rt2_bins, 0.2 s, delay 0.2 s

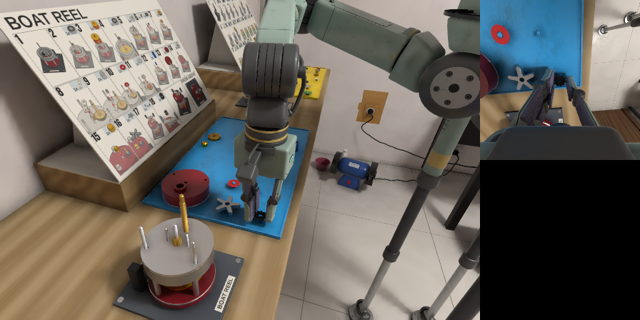R 568 135 37, 0 0 -100, -94 35 0, 21. Camera 586 512 387, 5 -84 -55, -100 -6 1

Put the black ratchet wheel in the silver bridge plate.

0 139 139 156 128 127 121 255
